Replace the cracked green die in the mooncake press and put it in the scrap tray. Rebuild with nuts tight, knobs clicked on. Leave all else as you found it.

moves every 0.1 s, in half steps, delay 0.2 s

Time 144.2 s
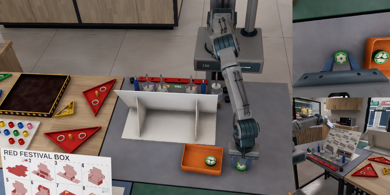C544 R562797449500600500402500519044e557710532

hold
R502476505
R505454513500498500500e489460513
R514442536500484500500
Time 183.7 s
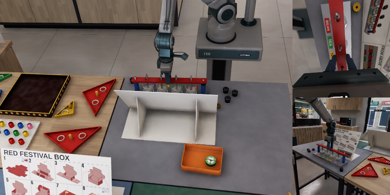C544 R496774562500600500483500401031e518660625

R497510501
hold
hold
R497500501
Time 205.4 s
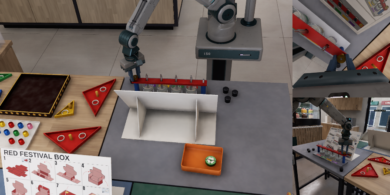C544 R455772569500600500408500460027e510669620

R498500499500592500500
R498500499502592501500
R497498501502592501500
R497498501502592501500
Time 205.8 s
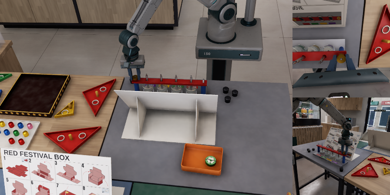C544 R455772569500600500404500528027e513668615

R497498501502592501500
R498498499502592501500
R498498499501592503500
R498498499499592502500
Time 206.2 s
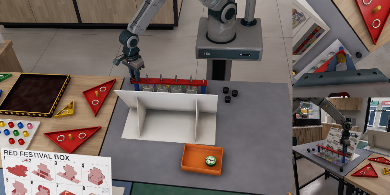C544 R456772569500600500443500582027e517667610

R497498501499592502500
R499498502502592501500
R499498502502594501500
R499498502501594503500
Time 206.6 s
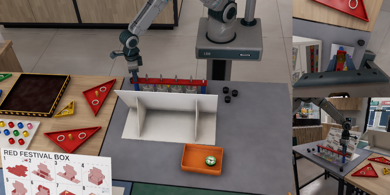C544 R456772569500600500508500600027e521668604

R500498500501592503500
R500498500502592501500
R500496500500592500500
R499496502500592500500
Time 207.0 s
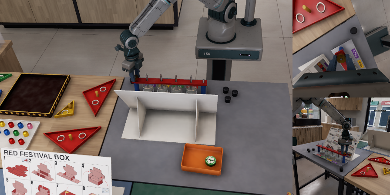C544 R456772569500600500570500571027e524669599

R500496500502592501500
R500496500502592501500
R500496500499592502500
R500496500499592502500
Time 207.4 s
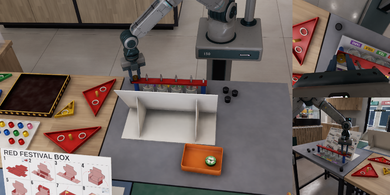C544 R456773569500600500599500510027e528670593

R500496500499590502500
R500496500501562503500
R500496500501526503500
hold
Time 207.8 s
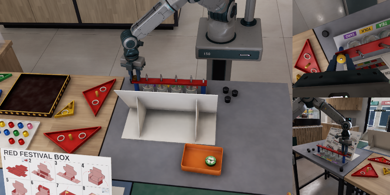C544 R456773569500600500588500452027e531673588

hold
R499496502500450500512
R499494502500400500500
R499496502500380500500
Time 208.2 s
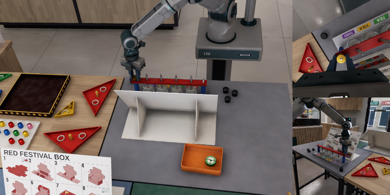C544 R456772569500600500593500462039e530672589

R500500500500378500500
R500500500500380500500
R499500502501380498500
R500498500501380498500
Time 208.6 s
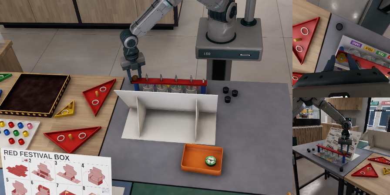C544 R455772569499600500587501549039e526669596

R500500500500380500500
R500500500500380500500
R500500500500380500500
R500500500501380498500
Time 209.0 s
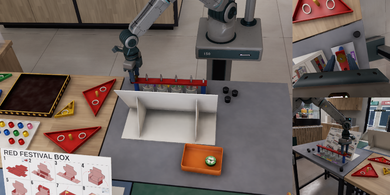C544 R455772569499600500516500599039e522667603

R502500501501378498500
R500500500498378499500
R500500500498380499500
R502500501500380500500
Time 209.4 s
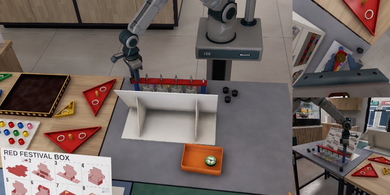C544 R455772569499600500433500574039e518667610

R502500501500380500500
R500500500500380500500
R500500500500380500500e475508534
R500500500500380500500
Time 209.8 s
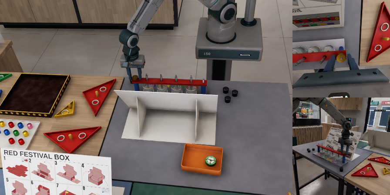C544 R455772569499600500400499494039e513667616

R500500500500380500500
R500500500500380500500
R500500500500380500500
R500500500498380499500
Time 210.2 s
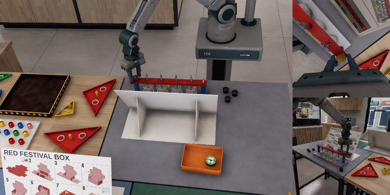C544 R455772569499600500443500418039e508669623

R500500500498388499500
R500500500500430500500
R500500500500474500500
hold
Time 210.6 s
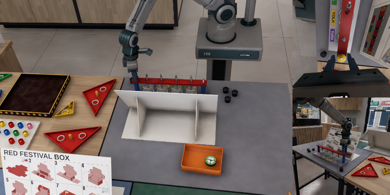C544 R455772569499600500513500401039e504672628

R500500500
R500500500500506500461
R502500501500538500500
R502500501500574500500
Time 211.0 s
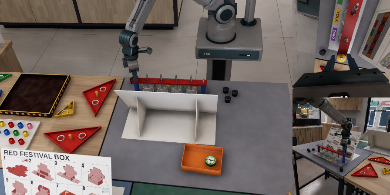C544 R455772569499600500514500401028e504672628

R502500501502590501500
R500500500502594501500
R500500500500594500500
R500498500500592500500
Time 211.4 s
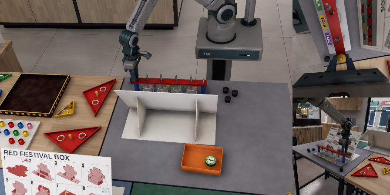C544 R455772569499600500455499411027e508669624

R500498500501592498500
R500498500500592500500
R500498500500592500500
R500498500500592500500
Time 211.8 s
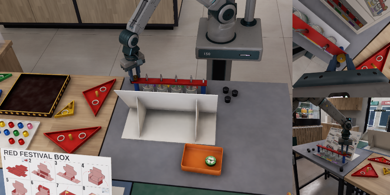C544 R455772569499600500408499460027e511668618

R498498499500592500500
R498498499500592500500
R498498499500592500500
R498498499500594500500
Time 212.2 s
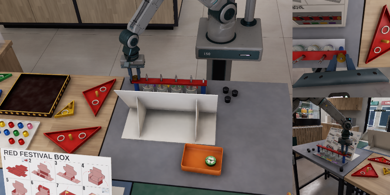C544 R455772569499600500404499527027e515667613

R500498500500594500500
R500498500502592501500
R500498500502592501500
R499496502500592500500
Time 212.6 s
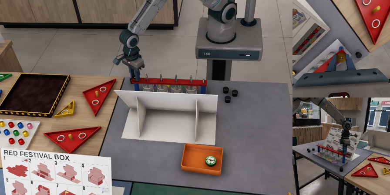C544 R456772569499600500443500582027e519667608

R499496502500592500500
R499496502502592501500
R499496502502592501500
R500496500501592503500
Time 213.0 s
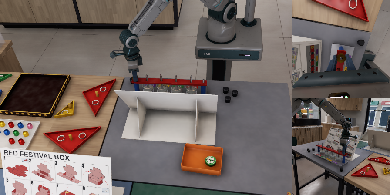C544 R456772569500600500508500600027e522668603

R500496500499592502500
R500496500499592502500
R500496500499592502500
R499496502499592502500
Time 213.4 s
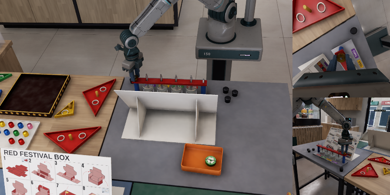C544 R456772569500600500570500572027e526669597

R500496500499594502500
R500496500499594502500
R502494501501592503500
R502494501501592503500
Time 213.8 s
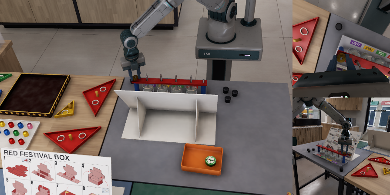C544 R456772569500600500599500510027e529671592

R502494501500590500500
R502494501500562500500
hold
hold
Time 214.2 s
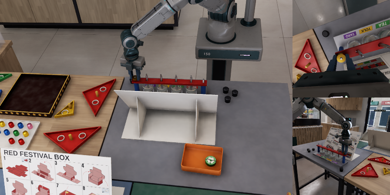C544 R456772569500600500588500452027e532673587

hold
R502498501500500500500
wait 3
R502498501500450500512
R502496501500400500500
R499498502500380500500
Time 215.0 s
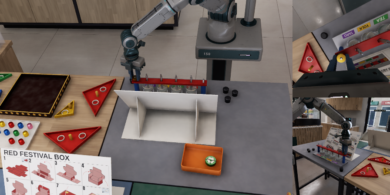C544 R456772569500600500589500454030e531673588

R497502501500380500500
R498502499501380498500
R499500502501380498500
R500500500500380500500
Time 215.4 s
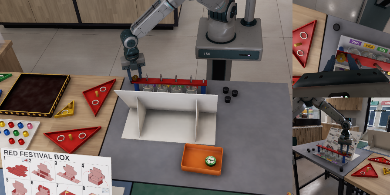C544 R456772569500600500592500539039e527670595

R500500500500380500500
R500500500500380500500
R500500500501380498500
R500500500501380498500
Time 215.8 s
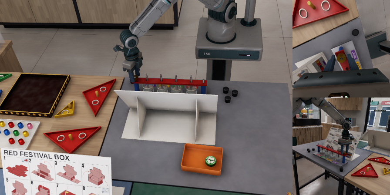C544 R455772569499600500527500596039e523668601

R500500500501380498500
R500500500498380499500
R502500501498380499500
R502500501500380500500
